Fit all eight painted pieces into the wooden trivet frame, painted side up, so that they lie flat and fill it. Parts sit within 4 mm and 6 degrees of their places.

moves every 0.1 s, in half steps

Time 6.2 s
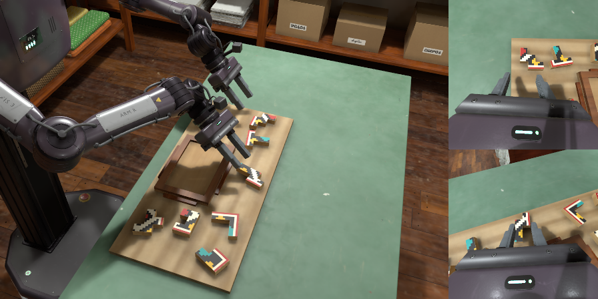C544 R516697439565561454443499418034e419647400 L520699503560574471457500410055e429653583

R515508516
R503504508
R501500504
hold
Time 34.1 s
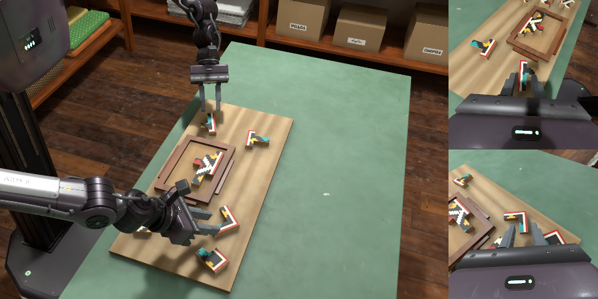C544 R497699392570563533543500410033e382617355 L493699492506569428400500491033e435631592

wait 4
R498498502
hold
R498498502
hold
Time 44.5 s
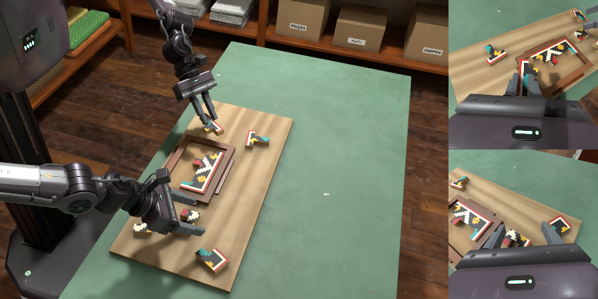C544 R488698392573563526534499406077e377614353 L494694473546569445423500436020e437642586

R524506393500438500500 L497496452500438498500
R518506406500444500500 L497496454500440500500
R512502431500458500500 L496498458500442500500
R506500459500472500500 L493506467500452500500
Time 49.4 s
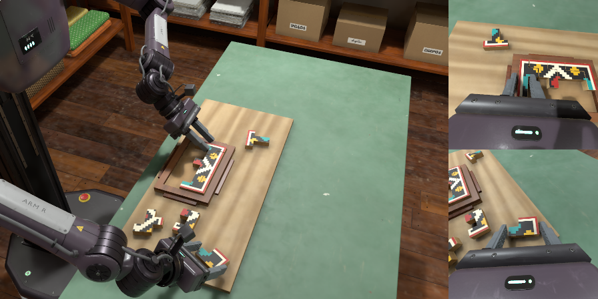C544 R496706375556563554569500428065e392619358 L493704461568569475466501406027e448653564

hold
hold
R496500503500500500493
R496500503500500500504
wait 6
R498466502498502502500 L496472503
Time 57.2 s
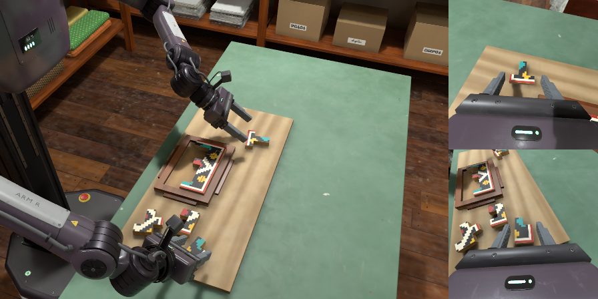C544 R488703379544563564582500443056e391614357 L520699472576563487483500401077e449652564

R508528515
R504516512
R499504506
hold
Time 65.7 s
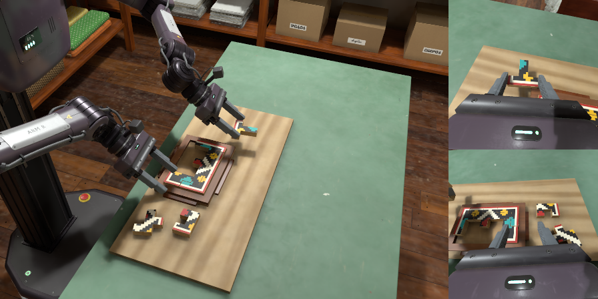C544 R469697419573566481475499403068e393620359 L511694468575564483478499402064e448652565

R454508424503480506500e385450450 L396494469500512500500
R454508424503478504500e363482462 L392496468500512500500
R462504437500480502500e378502480 L399498471500510500500
R471504454498486502500e416500490 L411500475500508500500
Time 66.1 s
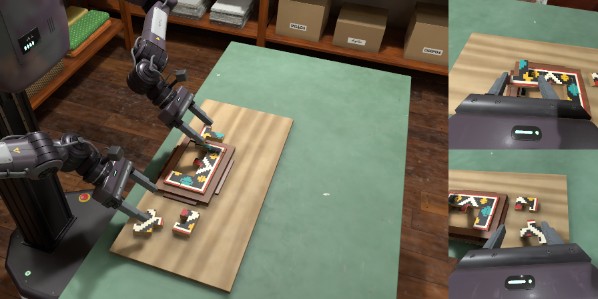C544 R459698403573568493490500401078e366614351 L489693461574564477470500405064e452648564

R484504472498492502500e455498497 L441514485500506500500
R492502487 L473528494500504500500
R497500496 L492528501
R498498502500500500500 L496516503
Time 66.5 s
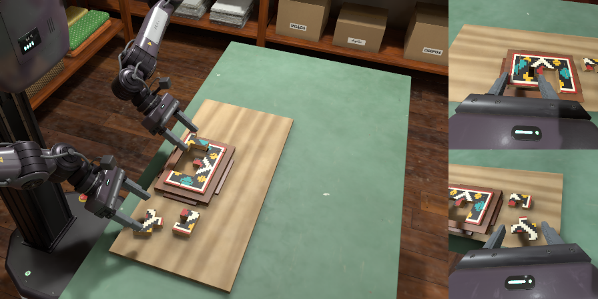C544 R457699399572569495493500400078e359614351 L481698459573563475467500406064e457643559

hold
hold
R498500500
L500500502
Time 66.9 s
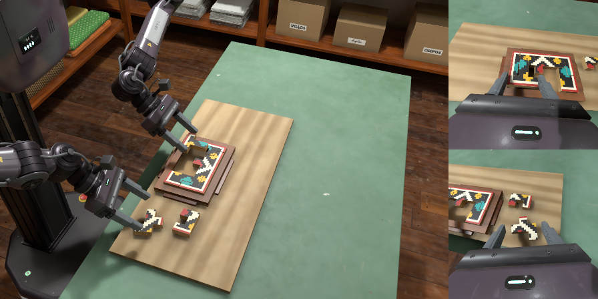C544 R457699399572569495493500400078e359614351 L480698459573564475467500406064e458643559

hold
R498498502
hold
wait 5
L498502502
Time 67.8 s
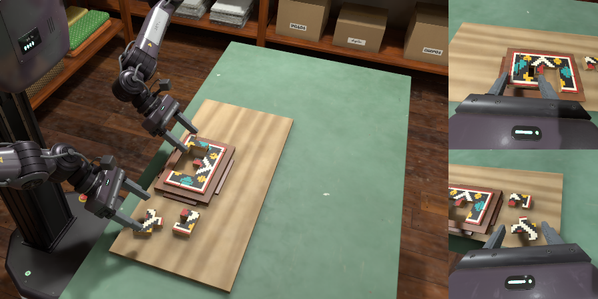C544 R457699399572569495493500400078e359614351 L481699459573564475467500406064e458643559

L498504502
L498506502
L498508502
L498508502
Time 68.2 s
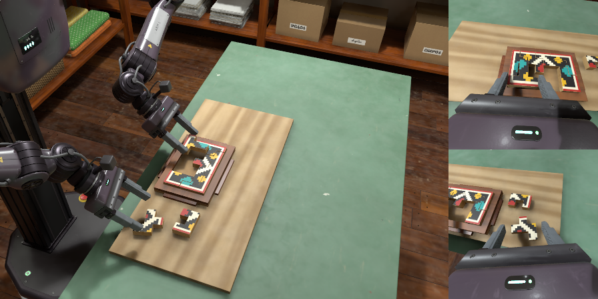C544 R457699399572569495493500400078e359614351 L481700459573564475467500406064e458642558

L498508502
L498510502
L498510502
L499508504
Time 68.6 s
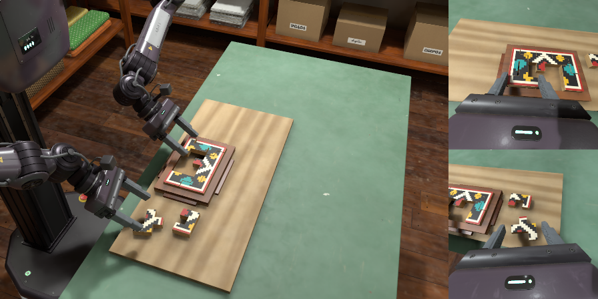C544 R457699399572569495493500400078e359614351 L481702459573564475467500406064e459641557

L499506506500502500500
L499506504
L498504502
hold
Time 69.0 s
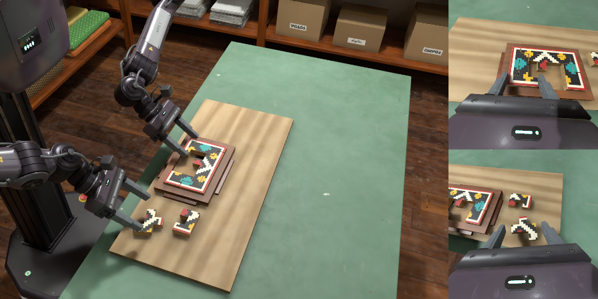C544 R457699399572569495493500400078e359614351 L481704459573564474466500406064e460640557

hold
R500500502 L498500502500500500510
R506512501 L498500502500500500507
R512526500
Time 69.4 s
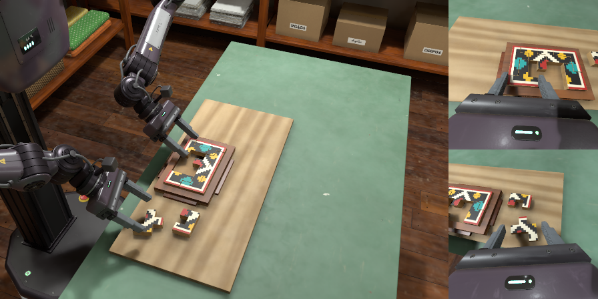C544 R458701399572569495493500400078e360614351 L481704459573564474466500406064e460640557

R514532502e527520502
R512532502e523522503
R506518501
hold
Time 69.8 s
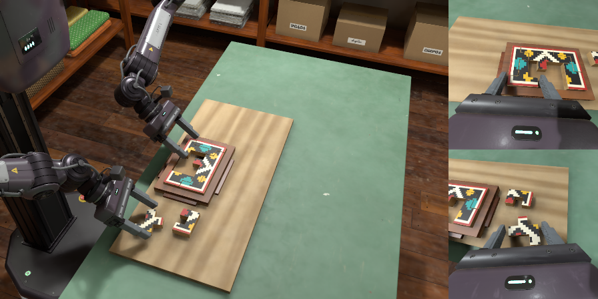C544 R461707399572569495493500400078e365618351 L481704459572564474466500406071e460640557

R498498502
R498498502500500500482
hold
R500500500
hold
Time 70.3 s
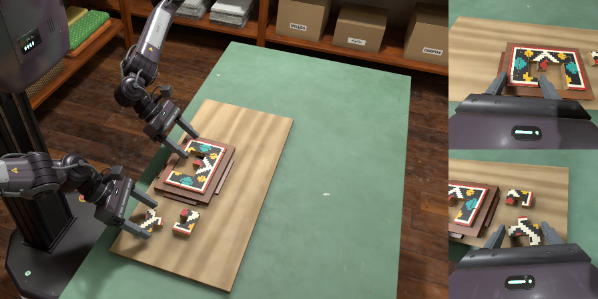C544 R461707399572569495493500400072e365618351 L481704459573564474466500406071e460640557

hold
hold
hold
R498498502500500500493
R498498502500500500504
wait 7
L498500502
hold
hold
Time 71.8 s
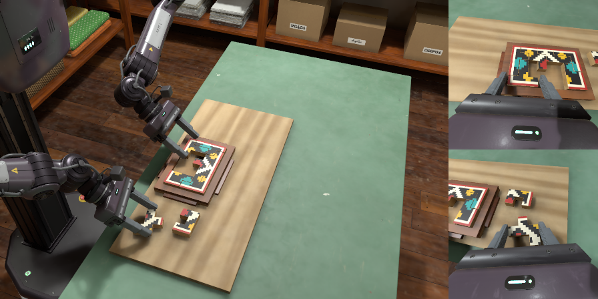C544 R461707399572569495493500400065e365618351 L481704459573564474466500406071e460640557

R498468502 L497472505
R499440504500494500500 L496444513498502500509
R500444510500474500500 L508442541498512500500
R503464518498452500500 L525452569500522498500e450468609
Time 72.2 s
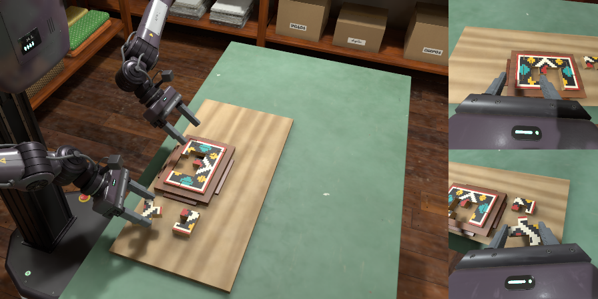C544 R461697400572569505507500400065e359615351 L482694465571564469461500408071e455640566

R505482519498442500500 L537462585500528498500e437442621
R505490519500440500500 L542470593500532500500
R503496518502440500500 L543470595500532500500
R501498518500440500500 L540470593500532500500
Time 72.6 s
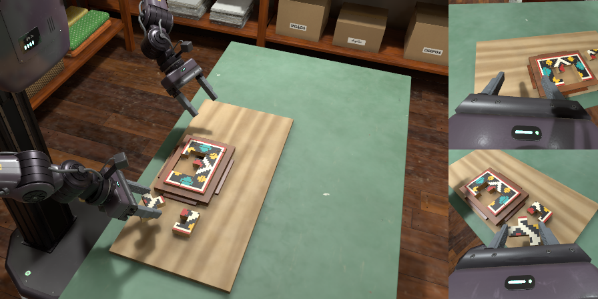C544 R462695404562569536550500414065e357612351 L491687485562564454440500420080e440625591

R499498518500438500500 L538470589500532502500
R499502518500438500500 L537472587500530502500
R498504516500440500500e563490503 L528478569500522500500
R496508515500442502500e572490507 L517484544498516500500
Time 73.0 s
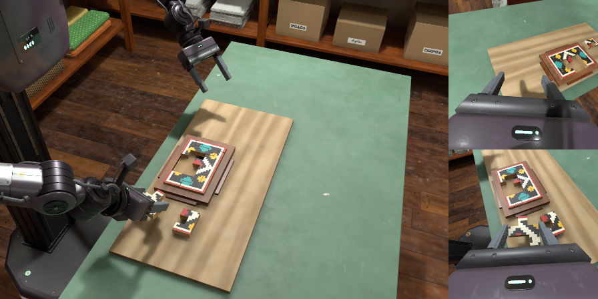C544 R462696407543569558581499441065e366611351 L498682501552564444427500432080e425611601

R496514511500450500500e570490510 L508492523
R497522509500462500500e564498511 L504496512500504500500
R497530505500480500500
R494536503
